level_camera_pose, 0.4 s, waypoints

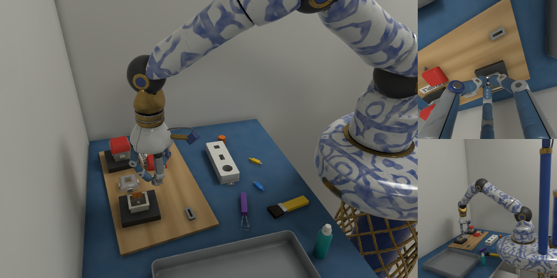R -120 496 563, -2 100 -2, -56 -3 -83, 8, tips 0 -10 146, 11 6 146, -11 7 146. Base. Camera 601, 1 57 82, 100 -1 0
R470624391498600498444497417008t500500500i500500500m500500500 B500500500

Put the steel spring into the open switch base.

R460629386496600497433495426000t500505497i494496496m507496496 B500501500
